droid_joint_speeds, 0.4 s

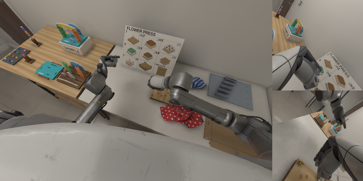R joints 27 38 -61 127 28 -61 -4, 478 -32 126, 29 -2 -96, 18 98 3, 0, tips 22 49 90, 19 53 135, 6 47 86, -11 43 77. L joints -8 21 -23 123 -26 -41 129, 571 214 249, 74 -63 -23, -62 -77 10, 0, tips 23 -48 87, 19 -52 134, 7 -47 80, -11 -43 72. Torso joints 856. Base. Camera 117 13 735, 46 9 -88, 19 -98 0

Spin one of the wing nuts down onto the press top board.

[-0.04, 0.00, 0.05, 0.05, -0.05, -0.02, 0.09, 1.00, -0.001, -0.005, 0.001, -0.001, -0.003, 0.001, 0.001, 0.002, -0.009, 0.000, 0.001, -0.013, 0.04, 0.18, -0.06, 0.04, 0.04, 0.05, -0.12, 1.00, 0.000, 0.000, 0.000, 0.000, 0.000, 0.000, 0.000, 0.000, 0.000, 0.000, 0.000, 0.000, 0.000, 0.000, 0.000, 0.000]
